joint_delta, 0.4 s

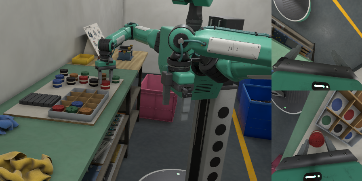R joints 99 83 -106 136 -94 84 -52, 378 -362 91, 0 1 -100, 97 26 0, 56. L joints 31 108 -16 126 112 -94 30, 356 466 268, 0 0 -100, 0 100 0, 110. Torso joints 572. Base. Camera 726 1153 594, -32 -89 -34, -95 32 5

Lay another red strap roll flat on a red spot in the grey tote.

R550340491468557492609490 L501500500500500500500500 B500500500
